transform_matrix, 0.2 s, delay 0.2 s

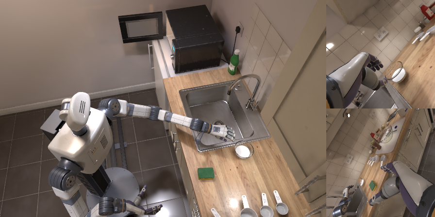R 486 -117 243, 39 91 -16, 85 -42 -31, 96, tips 15 -12 123, 21 106 124, 4 106 125, -13 107 122, -28 104 102. L 754 398 127, 62 19 -76, -77 -1 -63, 36, tips 15 -21 124, 21 -73 125, 4 -72 125, -12 -73 122, -27 -75 109. Base. Camera 709 -414 1497, -25 52 -82, 92 39 -3
right matrix: 0.345 0.853 0.391 0.486 0.018 -0.423 0.906 -0.117 0.938 -0.306 -0.161 0.243; gripper: 0.096; thumb: 0.015 -0.012 0.123; index: 0.021 0.106 0.124; middle: 0.004 0.106 0.125; ring: -0.013 0.107 0.122; little: -0.028 0.104 0.102
left matrix: 0.128 -0.773 0.621 0.754 -0.982 -0.011 0.188 0.398 -0.139 -0.634 -0.761 0.127; gripper: 0.036; thumb: 0.015 -0.021 0.124; index: 0.021 -0.073 0.125; middle: 0.004 -0.072 0.125; ring: -0.012 -0.073 0.122; little: -0.027 -0.075 0.109
base: 0.000 0.000 0.000

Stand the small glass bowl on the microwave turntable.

right matrix: 0.345 0.854 0.391 0.486 0.018 -0.422 0.906 -0.117 0.938 -0.306 -0.161 0.243
left matrix: 0.129 -0.770 0.625 0.767 -0.982 -0.011 0.189 0.397 -0.139 -0.638 -0.757 0.127; gripper: 0.037; index: 0.021 -0.072 0.125
